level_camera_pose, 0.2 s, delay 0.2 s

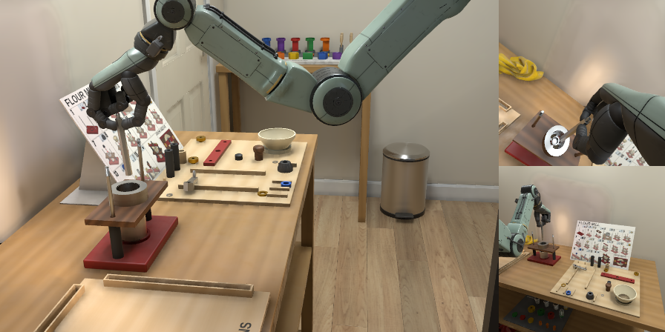R -262 331 1075, 0 100 0, -99 -1 16, 0, tips 22 42 128, 24 68 131, 8 54 75, -13 51 67. Base. Camera 582, -1 36 93, 100 3 0
R434583519500600500401499516000t500500500i500500500m500500500r500500500 B500500500

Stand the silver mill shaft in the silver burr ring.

R434586519500600500401500516000t501510496i502490493
